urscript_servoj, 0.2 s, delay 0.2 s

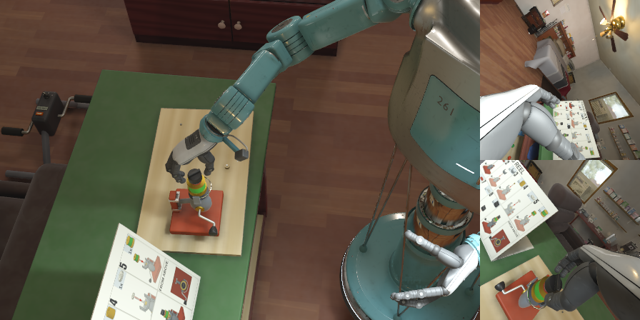R joints 35 41 -28 97 20 -85 52, 537 -361 1011, 0 0 -100, 88 -48 0, 43, tips 15 18 125, 24 76 125, 7 76 125. L joints -29 3 -11 133 19 -17 91, 379 114 1091, 63 -76 17, -76 -54 37, 96, tips 15 12 123, 21 -106 124, 4 -106 125. Torso joints 431. Camera 854 301 2159, -31 -45 -84, -78 63 -6
servoj([0.6044, 0.7072, -0.4828, 1.6972, 0.3469, -1.4754, 0.9142]) # right
rq_move(141) # right
set_thumb([0.015, 0.018, 0.125]) # right
set_index([0.024, 0.076, 0.125]) # right
set_middle([0.007, 0.076, 0.125]) # right
servoj([-0.5138, 0.0488, -0.1868, 2.3166, 0.3370, -0.2928, 1.5867]) # left
rq_move(0) # left
set_thumb([0.015, 0.012, 0.123]) # left
set_index([0.021, -0.106, 0.124]) # left
set_middle([0.004, -0.106, 0.125]) # left
set_torso([0.431])

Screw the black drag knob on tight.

servoj([0.6644, 0.6790, -0.4920, 1.6478, 0.3490, -1.4893, 0.8879]) # right
set_middle([0.007, 0.075, 0.125]) # right
